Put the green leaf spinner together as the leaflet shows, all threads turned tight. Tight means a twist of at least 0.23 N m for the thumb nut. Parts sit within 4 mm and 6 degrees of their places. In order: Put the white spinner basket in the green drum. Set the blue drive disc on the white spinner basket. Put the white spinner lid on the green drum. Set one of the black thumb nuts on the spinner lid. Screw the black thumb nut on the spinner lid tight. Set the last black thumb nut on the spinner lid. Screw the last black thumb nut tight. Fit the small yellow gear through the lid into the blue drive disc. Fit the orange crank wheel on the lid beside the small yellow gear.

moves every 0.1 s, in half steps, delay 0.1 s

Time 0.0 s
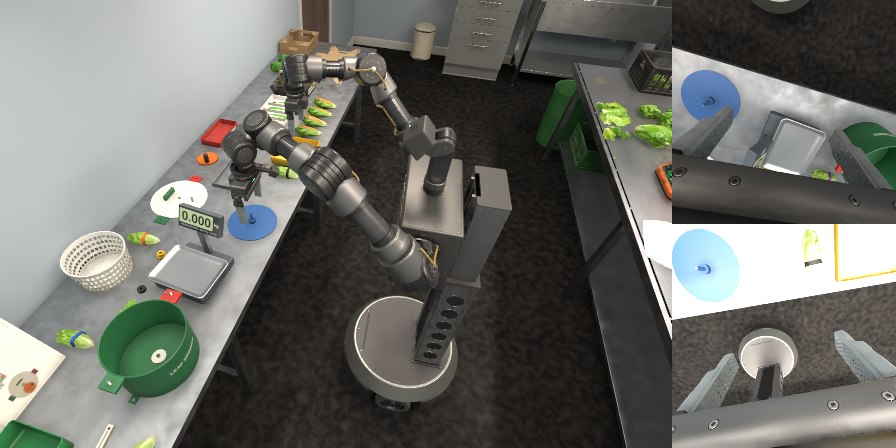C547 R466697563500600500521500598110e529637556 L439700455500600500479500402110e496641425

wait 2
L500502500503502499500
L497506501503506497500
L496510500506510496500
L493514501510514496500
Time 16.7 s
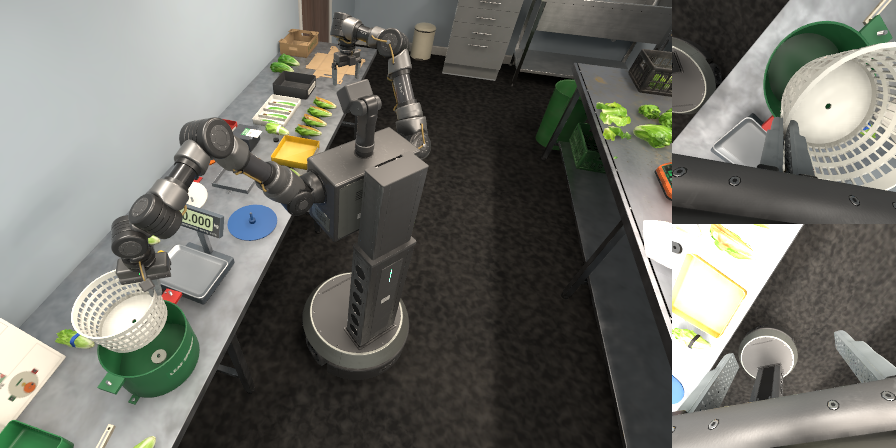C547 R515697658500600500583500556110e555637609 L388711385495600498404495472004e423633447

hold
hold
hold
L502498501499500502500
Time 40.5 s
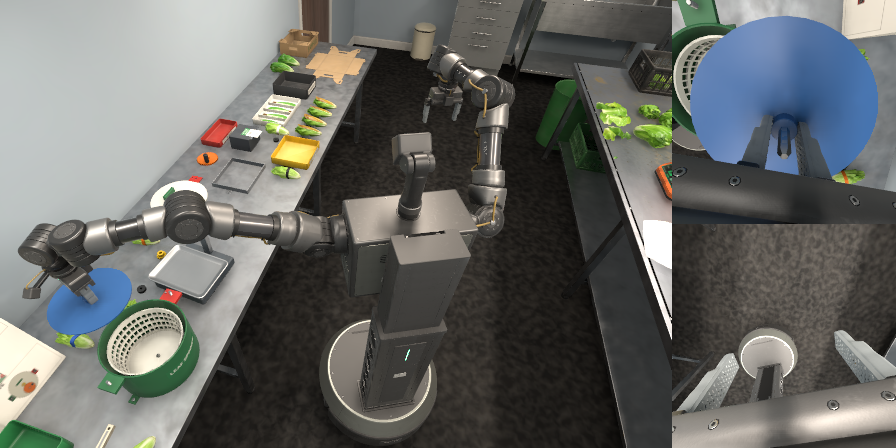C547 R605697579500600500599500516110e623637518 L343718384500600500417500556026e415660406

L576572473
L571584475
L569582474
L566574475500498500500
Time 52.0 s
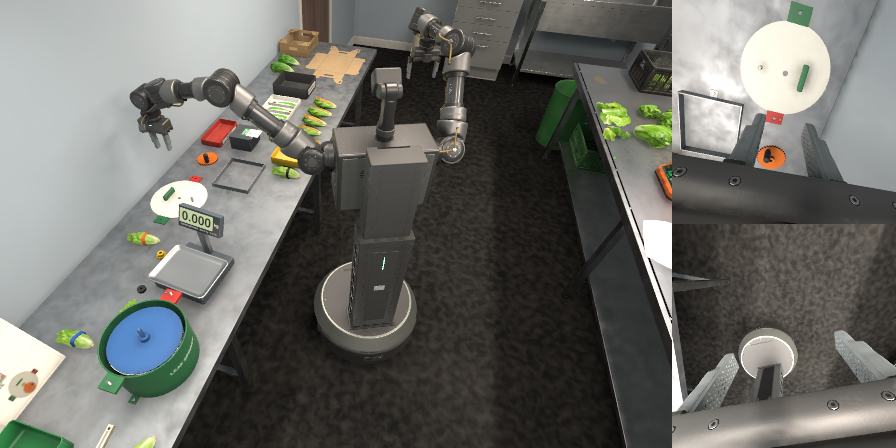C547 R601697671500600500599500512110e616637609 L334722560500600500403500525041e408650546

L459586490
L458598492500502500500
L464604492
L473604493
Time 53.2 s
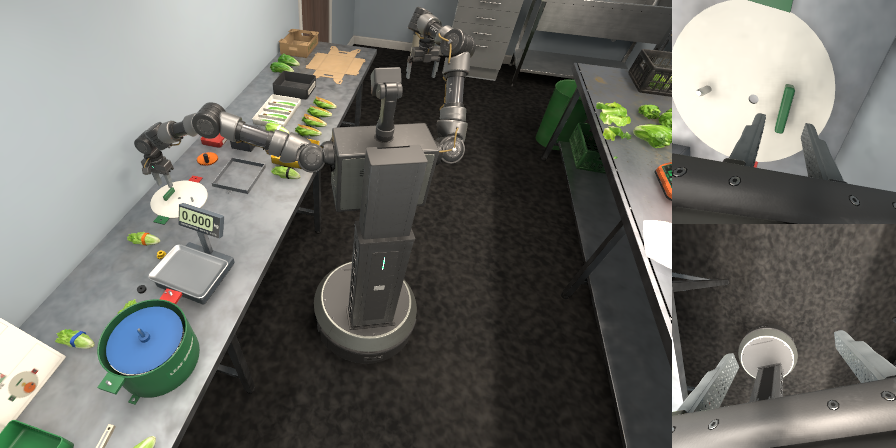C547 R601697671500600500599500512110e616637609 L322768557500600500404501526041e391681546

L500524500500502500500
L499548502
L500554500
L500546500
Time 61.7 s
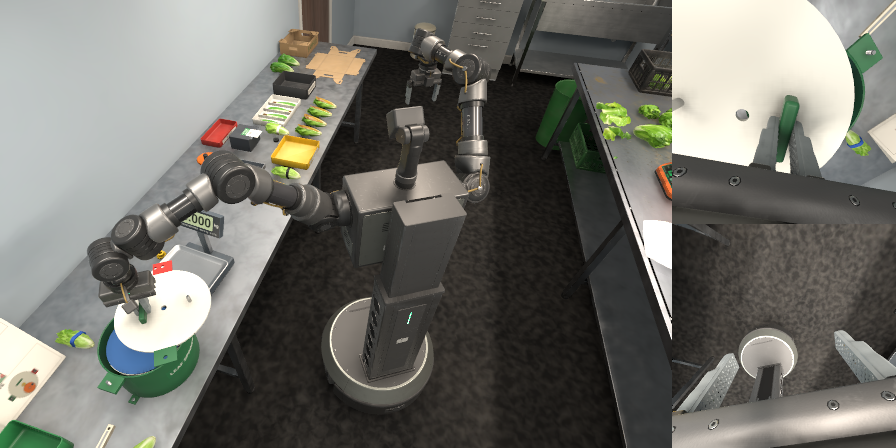C547 R592697616500600500597500526110e615638557 L378717375500600500404500472013e439642421

L418558510500562500500
L432564509499558502500
L449556507499548502500
L465542505500534500500
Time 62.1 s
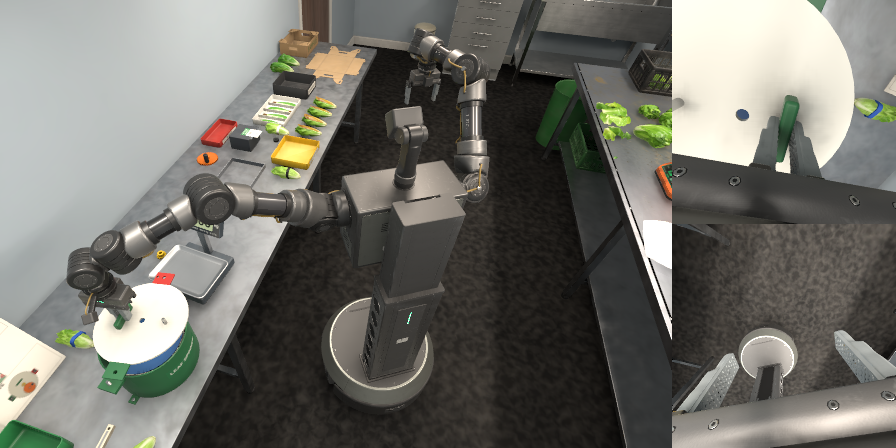C547 R592697616500600500597500526110e615638557 L361730378500600500401500516013e426656419

L484522502500516500500
L496506500
hold
hold
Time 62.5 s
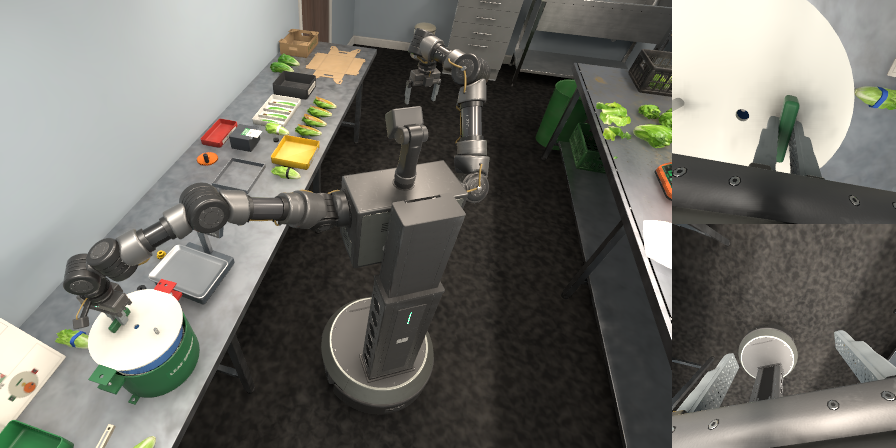C547 R592697616500600500597500526110e615638557 L357734378500600500404500527013e422663418

hold
hold
hold
L503496499
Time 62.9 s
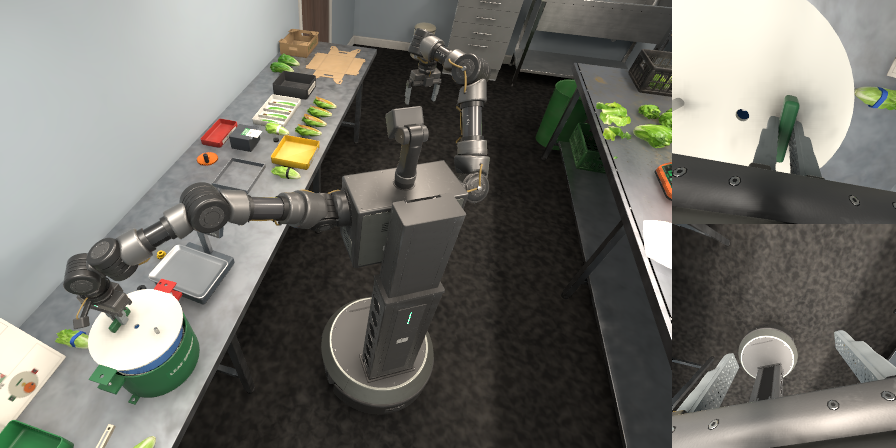C547 R592697616500600500597500526110e615638557 L357734378500600500404500527013e422663417

hold
hold
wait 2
L500502500
L503506499
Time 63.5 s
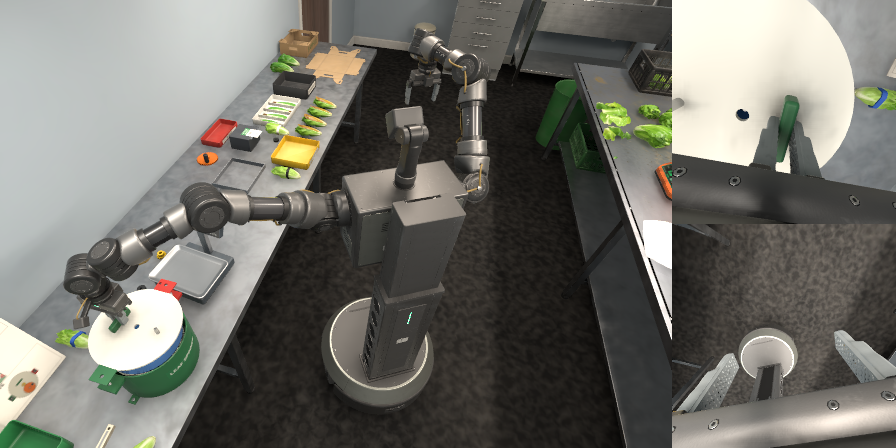C547 R592697616500600500597500526110e615638557 L358734378500600500404500527013e422663417

L503510499
L502510501498502499500
L500510500
L502508501
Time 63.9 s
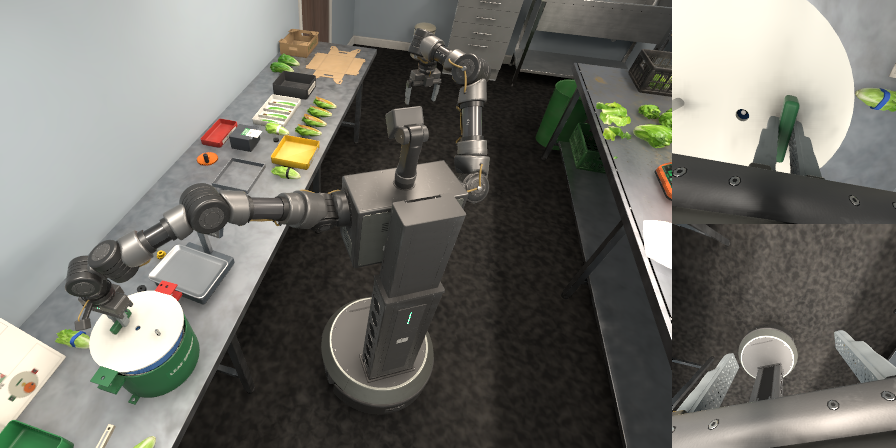C547 R592697616500600500597500526110e615638557 L358736378500600500404500527013e422663418

L502508501
L502508501
L500510500
L500510500
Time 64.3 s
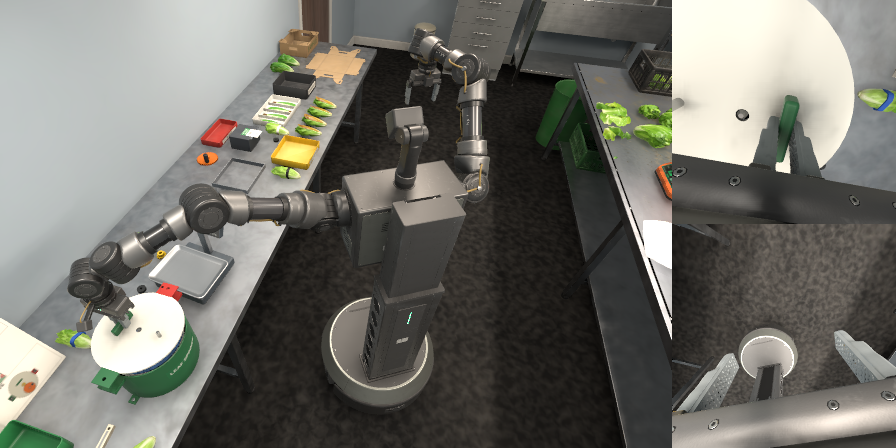C547 R592697616500600500597500526110e615638557 L358739378500600500404500527013e421664418

L502510501
L502508501
L503508499
L502510501
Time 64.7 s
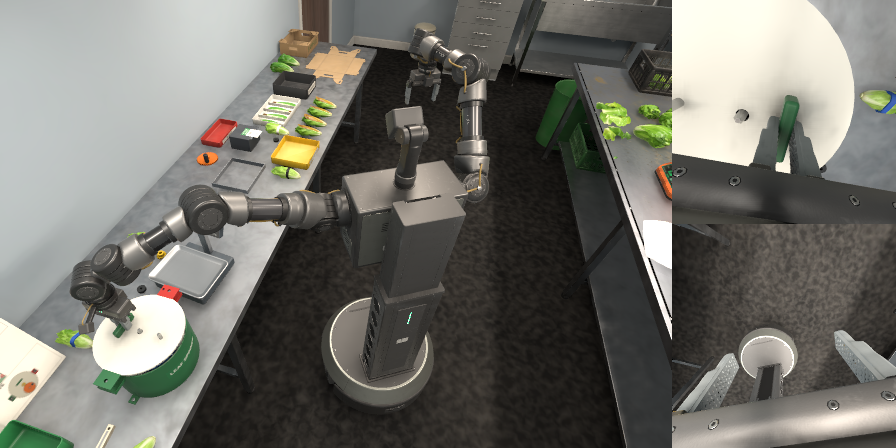C547 R592697616500600500597500526110e615638557 L358741378500600499404501527013e420665418

L500510500
L500510500
L502508501500500500500
L502508501
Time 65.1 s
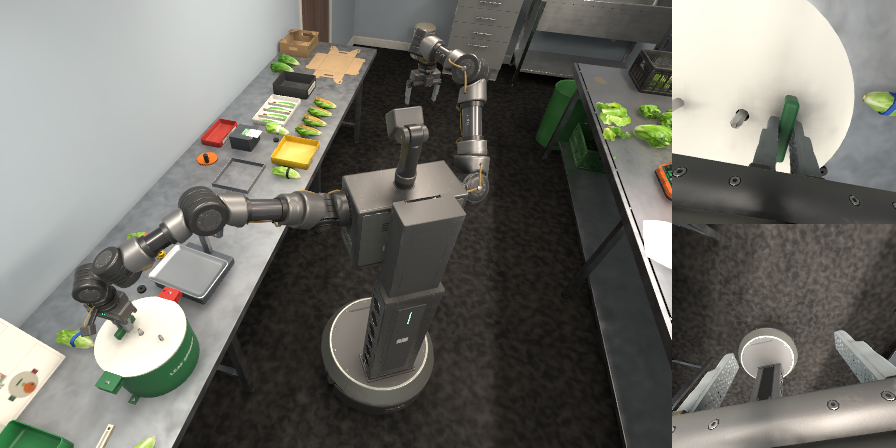C547 R592697616500600500597500526110e615638557 L358744378500600499404501527013e420666418

L502508501
L500506500
hold
hold
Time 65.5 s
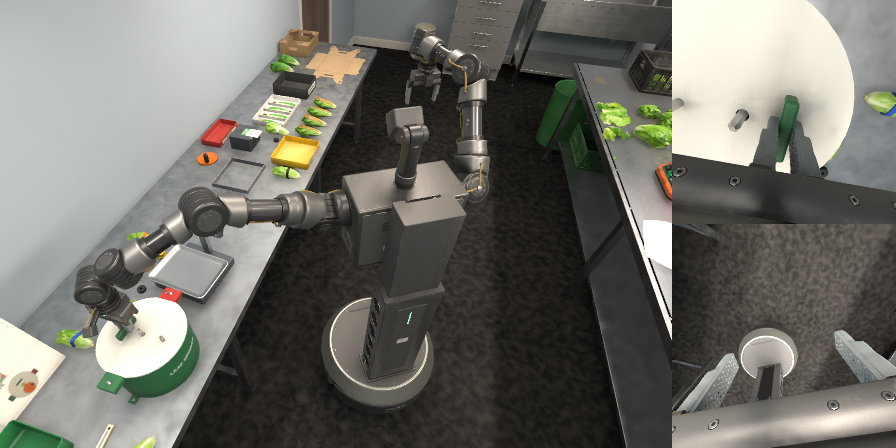C547 R592697616500600500597500526110e615637557 L358745378500600500404500527013e420667417

L500506500
L500500500
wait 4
L500498500
hold
hold
hold
L500500500500500500521
hold
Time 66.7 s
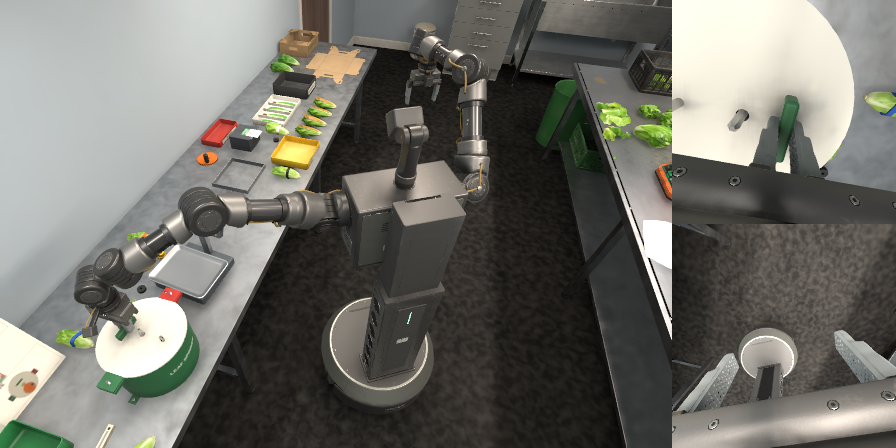C547 R592697616500600500597500526110e615638557 L358745378500600500404500527013e420666417

hold
hold
hold
hold
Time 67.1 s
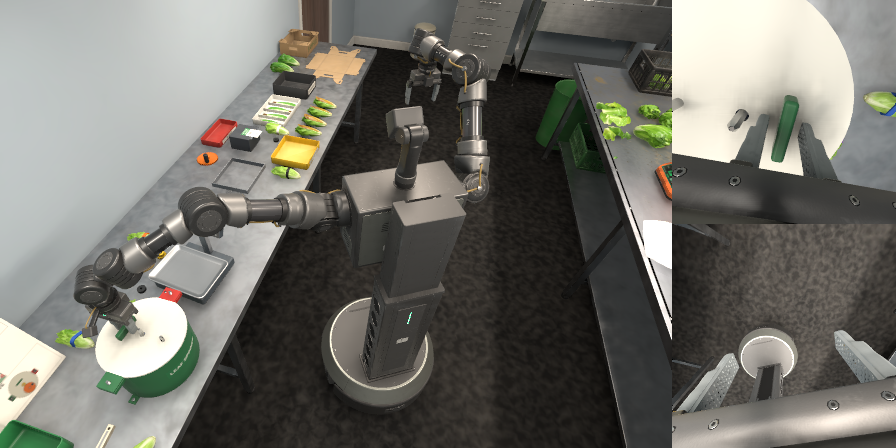C547 R592697616500600500597500526110e615638557 L358745378500600500404500527034e420666417

L502492501
L503472499
L498454504
L491454522500504500500
L482466544500510500503
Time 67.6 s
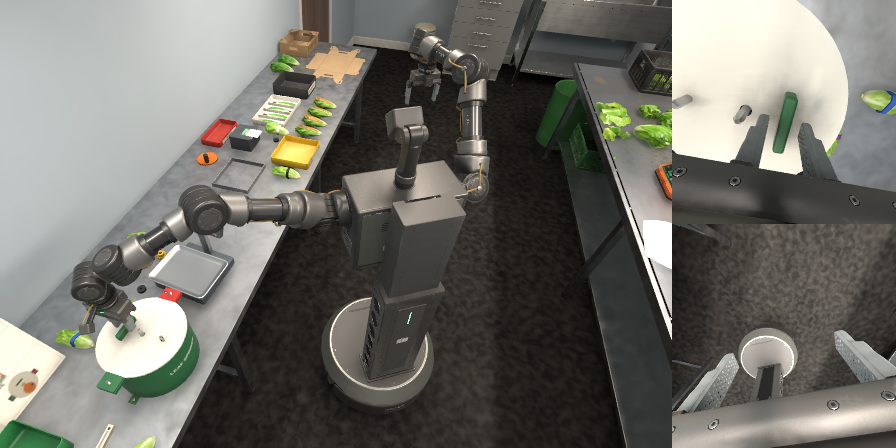C547 R592697616500600500597500526110e615638557 L357740378500600500404500527034e421664418

L471482572500516500500
L460494592500518500505
L457508599500520500500
L457520599502522501500
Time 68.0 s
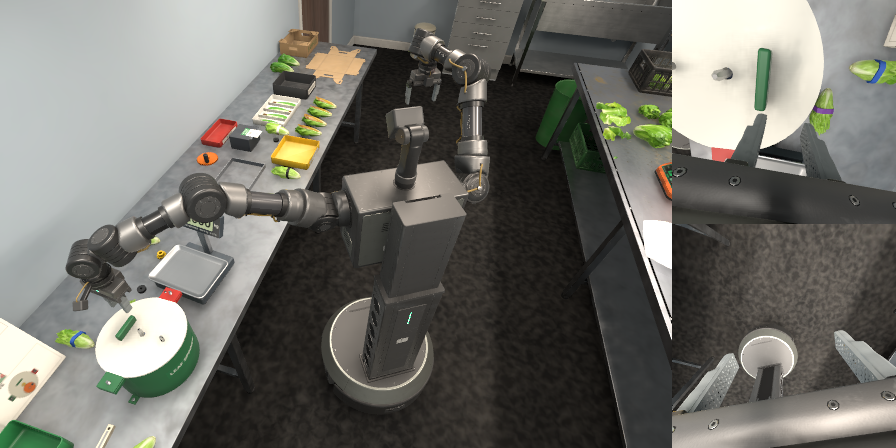C547 R592697616500600500597500526110e615638557 L352735392500600499407500537039e418661426

L462536594502522501500
L465550587502520501503
L466564579500520500500
L468572573500520500500
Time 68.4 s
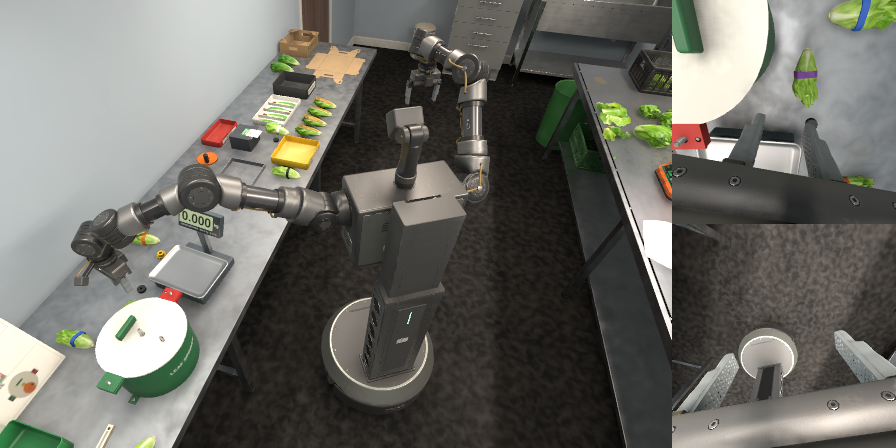C547 R592697616500600500597500526110e615638557 L343743412500600499414500551042e413664436

L469576570502520501500
L472578569502518501503
L474578563502518501500
L479576552500518500500
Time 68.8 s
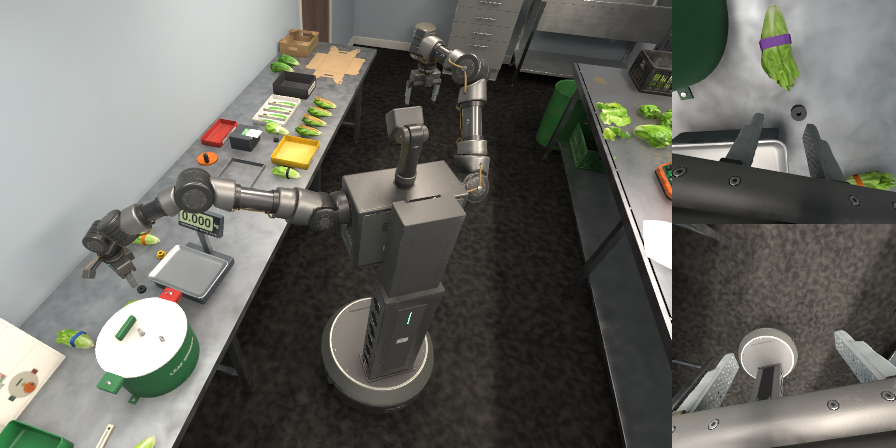C547 R592697616500600500597500526110e615638557 L337759427500600500422500563045e406674444

L487568531500514500500
L493550512502510501500
L498524504
hold
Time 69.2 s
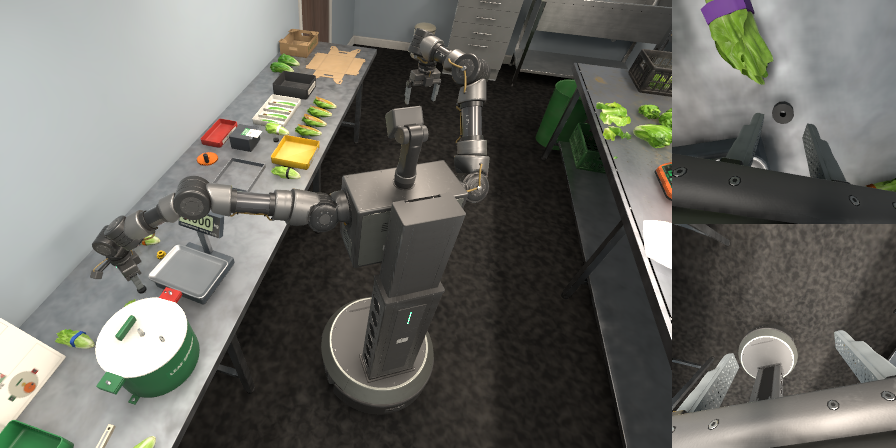C547 R592697616500600500597500526110e615638557 L333773435501600500429501571045e402684448

L502496501499500502500
L500498500
hold
hold
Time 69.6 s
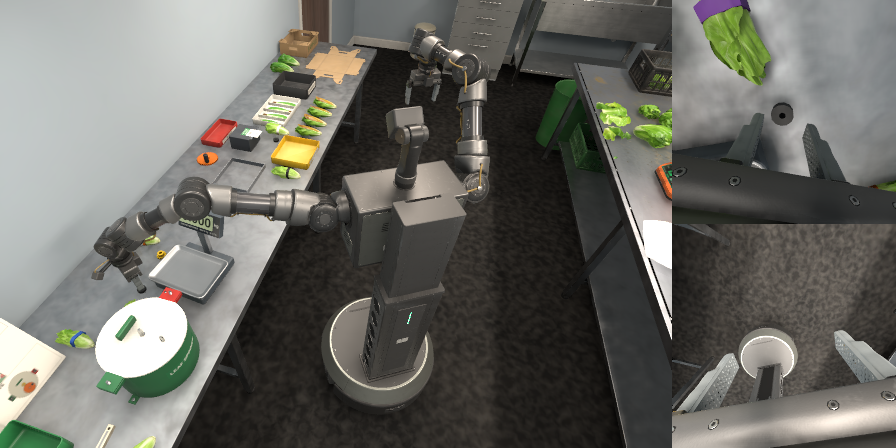C547 R592697616500600500597500526110e615638557 L334774435500600500430500571045e402684448

hold
hold
L500498500
hold
hold
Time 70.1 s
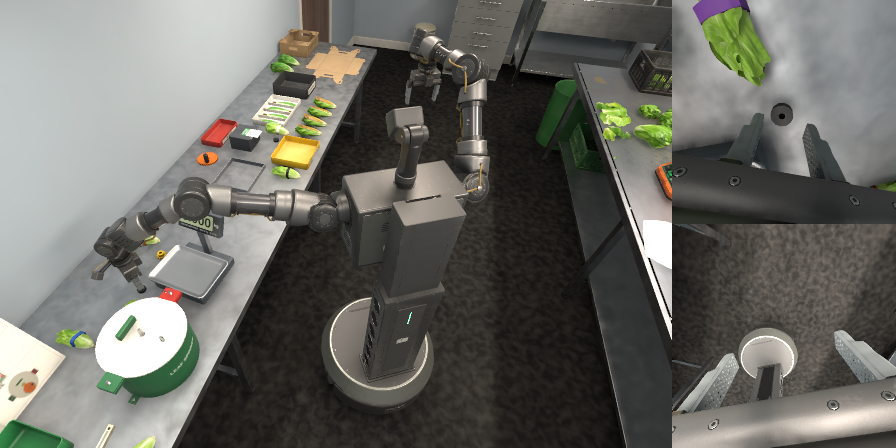C547 R592697616500600500597500526110e615638557 L334774435500600500430500571045e402684448

L502504501500520500500
L504510500501536498500
L504522500501530498500
L503532499500514500500
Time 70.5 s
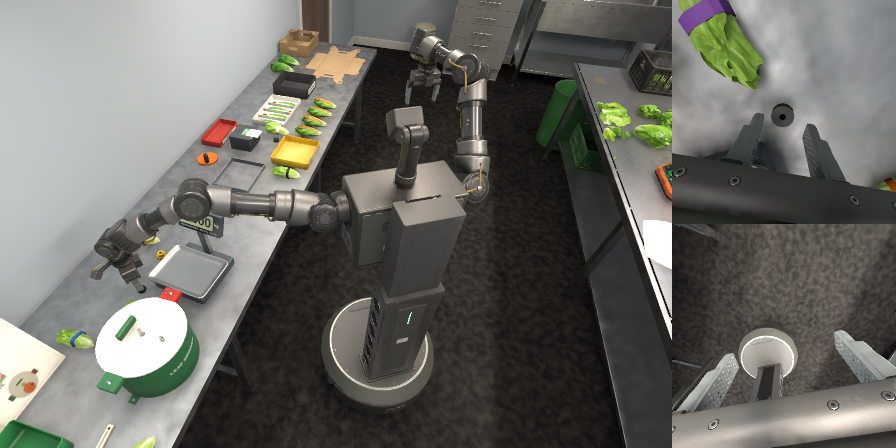C547 R592697616500600500597500526110e615638557 L334775435500600500442500581045e401685448

L503542499
L503544499
L500528500
L500510500500500500460
